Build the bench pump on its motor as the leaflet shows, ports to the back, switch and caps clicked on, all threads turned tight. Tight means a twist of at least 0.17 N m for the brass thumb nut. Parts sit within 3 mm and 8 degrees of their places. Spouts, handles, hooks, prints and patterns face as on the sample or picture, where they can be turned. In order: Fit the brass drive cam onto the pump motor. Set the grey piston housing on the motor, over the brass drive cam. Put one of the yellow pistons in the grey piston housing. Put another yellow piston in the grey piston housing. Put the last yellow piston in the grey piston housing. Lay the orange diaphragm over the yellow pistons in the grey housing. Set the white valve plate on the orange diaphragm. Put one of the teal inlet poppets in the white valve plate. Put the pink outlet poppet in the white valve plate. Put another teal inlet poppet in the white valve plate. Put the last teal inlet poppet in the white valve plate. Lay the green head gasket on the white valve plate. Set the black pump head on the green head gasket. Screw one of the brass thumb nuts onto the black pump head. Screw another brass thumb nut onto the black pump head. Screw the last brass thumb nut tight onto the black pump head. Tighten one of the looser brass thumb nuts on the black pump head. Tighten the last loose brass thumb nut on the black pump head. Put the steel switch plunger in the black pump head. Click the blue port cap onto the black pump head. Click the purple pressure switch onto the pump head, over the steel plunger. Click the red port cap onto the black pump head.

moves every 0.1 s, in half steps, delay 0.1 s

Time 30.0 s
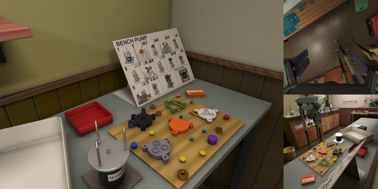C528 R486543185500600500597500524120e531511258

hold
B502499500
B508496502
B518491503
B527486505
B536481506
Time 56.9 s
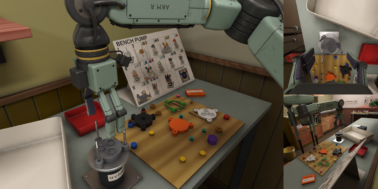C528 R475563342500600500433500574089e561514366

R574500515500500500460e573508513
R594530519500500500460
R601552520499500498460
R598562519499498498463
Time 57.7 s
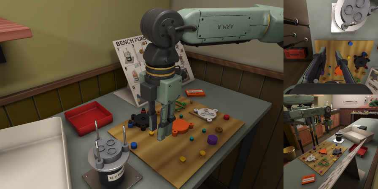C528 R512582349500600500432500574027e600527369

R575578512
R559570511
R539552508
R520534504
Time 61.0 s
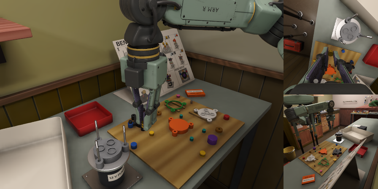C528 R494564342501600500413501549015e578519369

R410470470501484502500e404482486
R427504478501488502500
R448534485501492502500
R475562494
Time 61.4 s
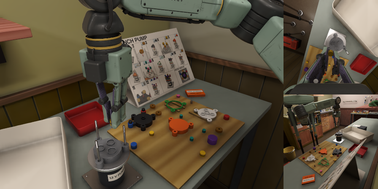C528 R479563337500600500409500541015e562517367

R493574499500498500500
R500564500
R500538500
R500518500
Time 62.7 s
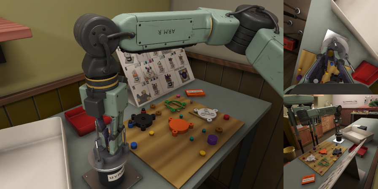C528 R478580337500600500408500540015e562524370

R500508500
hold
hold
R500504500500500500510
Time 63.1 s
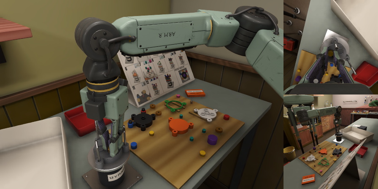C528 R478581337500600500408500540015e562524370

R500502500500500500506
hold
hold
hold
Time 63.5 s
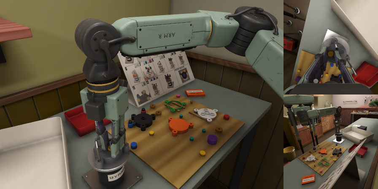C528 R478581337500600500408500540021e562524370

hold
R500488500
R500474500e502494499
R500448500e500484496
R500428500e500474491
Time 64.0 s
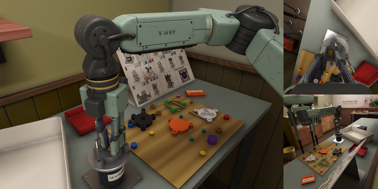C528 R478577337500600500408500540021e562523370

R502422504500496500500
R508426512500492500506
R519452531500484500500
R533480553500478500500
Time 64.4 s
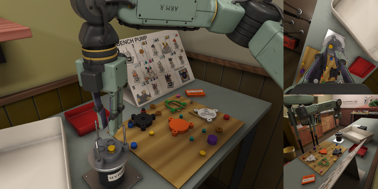C528 R479562339500600500407500536024e564518368

R542514573500468500500
R547536584500458500500
R552556588499448498500
R552562584500446500500e566538512
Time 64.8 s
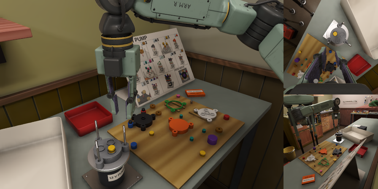C528 R488566354500600500401500512027e576526372

R550570580502444499500e566534508
R548574577502444499500e559544507
R544580572500446500500
R540580568500452500500
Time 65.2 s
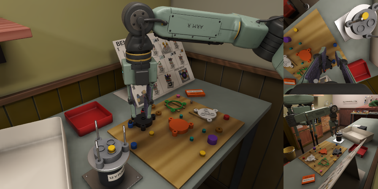C528 R498580370500600500404500473027e588535374

R534580557502460499500
R525574543502470499500
R514554524500480500500
R506534513501488502500
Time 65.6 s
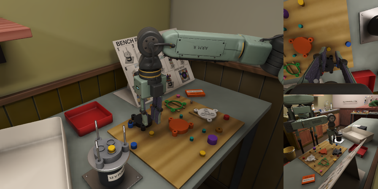C528 R504596381500600500414500450027e594544374

R502516504
R501506502
R500502500
hold
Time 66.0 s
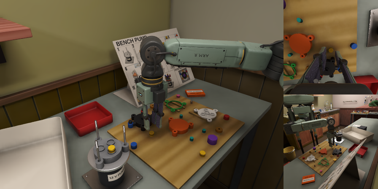C528 R505599381500600500416500446027e595545374

hold
hold
R499506498
R497514499
R497528499
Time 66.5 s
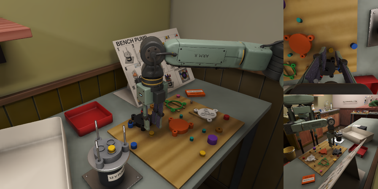C528 R505600381500600500415500447027e594546374

R498534501
R500530500
R500518500500500500482
R500510500
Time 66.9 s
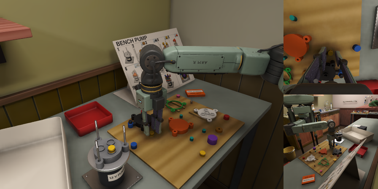C528 R504606381500600500415500447027e594549374

R500506500
hold
hold
hold
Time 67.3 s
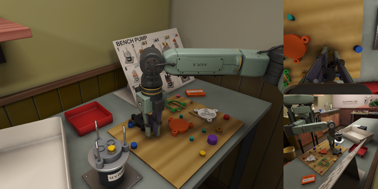C528 R504607381500600500415500447015e594549374

hold
R500488500
R499474498500498500500
R489452486500496500500
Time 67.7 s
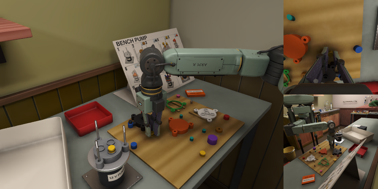C528 R504605381500600500415500447014e594548374

R476436469500492500500
R460428450500486500500
R450430433500482500500
R443434423499478498500
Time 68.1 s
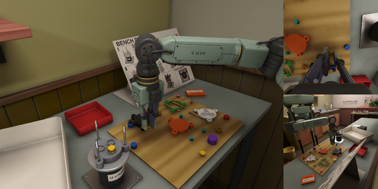C528 R499593374499600500420500441014e587540375

R438440419499478498500e427470500
R437446417500478500500e423476497
R438454419500480500500
R440460422498482501500
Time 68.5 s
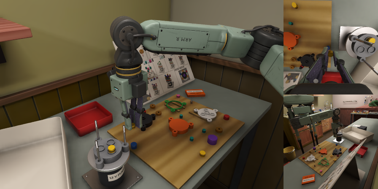C528 R486581357500600500430500429014e571534374

R447472432498486501500
R464488453
R480498472500496500500
R492504488
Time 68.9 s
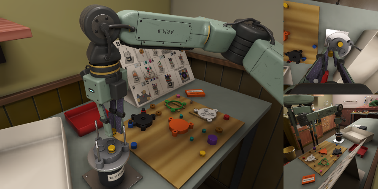C528 R477576345500600500436500424014e561531372

R496502495
hold
R500500500
hold
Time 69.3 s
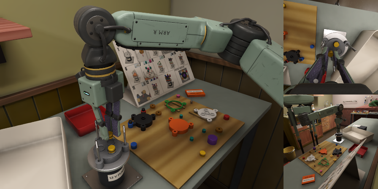C528 R476576344500600500436500423014e560531372

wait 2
R500506500
R500512500
R500518500
R500520500
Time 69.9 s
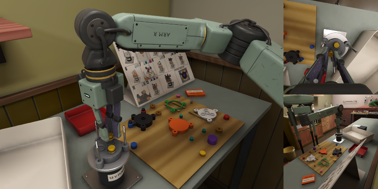C528 R476578344500600500436500423014e560532372

R502518499
R502512499
R500506500
hold
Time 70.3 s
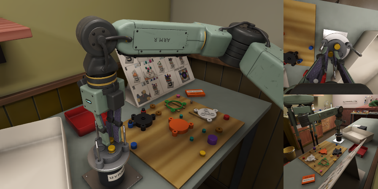C528 R476581344500600500436500423014e561533373

hold
R500502500500500500510
R500502500500500500505
hold
hold
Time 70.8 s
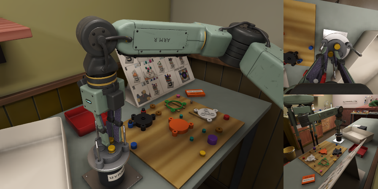C528 R476581344500600500436500423020e561534373

R500500500
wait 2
R500488500
R500474500
R500450500
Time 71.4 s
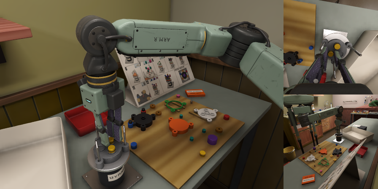C528 R476579344500600500436500423020e561532372

R503430501500498500507
R512414503500496500500
R529414506500494500500e519468493
R554438510500492500500e548472499
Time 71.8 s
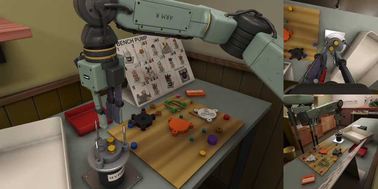C528 R479563345500600500438500422027e562525371

R574468515500492500500e579468497
R591502518500490500500e598486501
R597528517500488500500
R596548520499486498500e606522502
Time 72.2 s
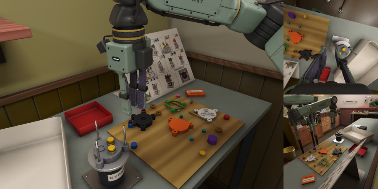C528 R496561348499600500444500417027e581523371

R596558520499486498500e612516492
R593562517499486498500
R590568516499486498500
R587572518499488498500
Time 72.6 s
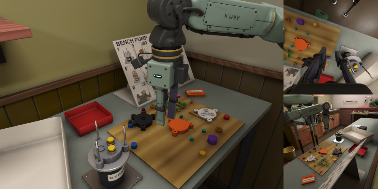C528 R515574351500600500452500412027e602529369

R584572517500488500500
R582572513500488500500
R578574513499490498500
R569570513499492498500
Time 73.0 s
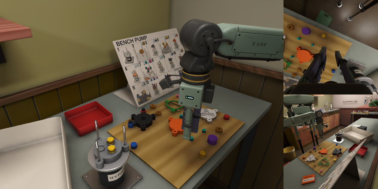C528 R532589355499600500460500408027e621542364

R559560511502494499500
R542542509502494499500
R524526504
R510514502
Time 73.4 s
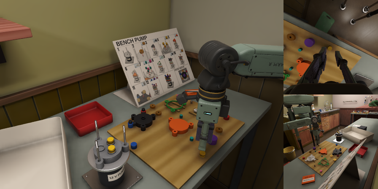C528 R541598356500600500463500407027e631548358

hold
hold
R500500500
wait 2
R500506500
R500514500
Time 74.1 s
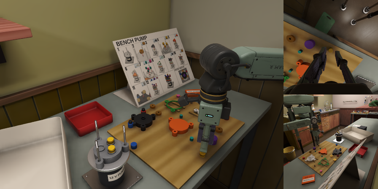C528 R542599357500600500463500407027e631549358

R500528500
R500534500
R499530498
R500518500500500500482
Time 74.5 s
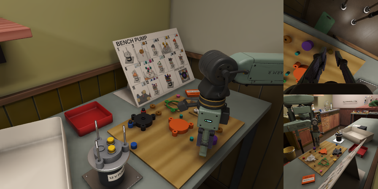C528 R542605357500600500463500407027e632552358

R500510500
R500504500
hold
hold
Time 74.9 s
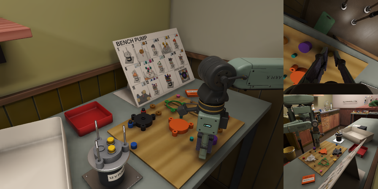C528 R542607356500600500463500407016e632552358

hold
hold
hold
R500490500
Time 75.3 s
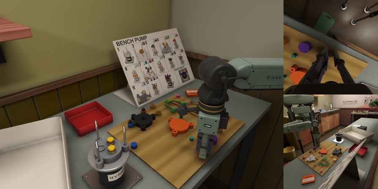C528 R542607356500600500463500407015e632552358

R497476499500498500500
R482456495500494500500e478482515
R463442492500488500500e460472528
R443428488500480500500e431462540
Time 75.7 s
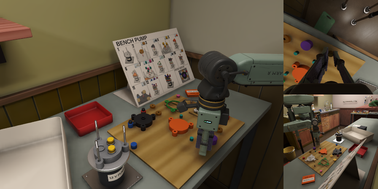C528 R539600356500600500466500406015e628549361

R430422483500474500500e423448542
R423422479499470498500e416420534
R417422480500466500500e408418527
R414426479498464501500e407440523
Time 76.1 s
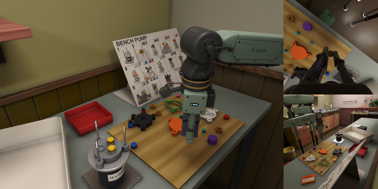C528 R525585352501600500484500401015e610534368

R412428478498460501500e398460523
R412434478500460500500
R409438478501460502500
R404442476501460502500
